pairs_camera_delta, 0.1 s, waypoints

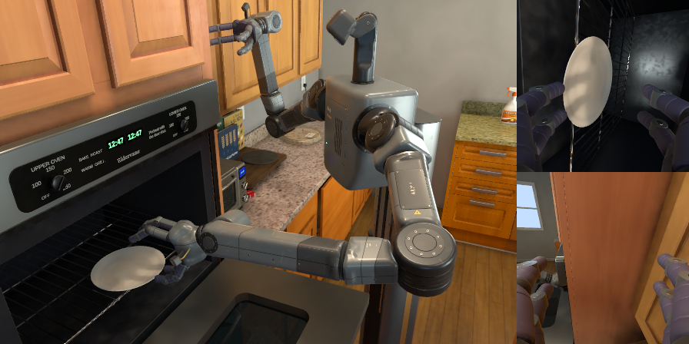R -125 -440 1332, -63 48 -61, -77 -32 55, 151, tips 22 -87 176, 22 87 176, -22 87 176, -22 -87 176. L -285 219 1058, -83 32 45, -45 -86 -23, 108, tips 22 64 176, 22 -63 176, -22 -64 176, -22 64 176. Camera 956, -4 -91 -41

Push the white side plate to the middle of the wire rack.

R: position x=+1 y=+0 z=+0 | L: position x=-47 y=-4 z=+13 rotation rx=+0.3 ry=-0.6 rz=+0.5 grip=+1 thumb thumb_x=+0 thumb_y=+0 thumb_z=+0 index index_x=+0 index_y=+0 index_z=+0 middle middle_x=+0 middle_y=+0 middle_z=+0 ring ring_x=+0 ring_y=+0 ring_z=+0
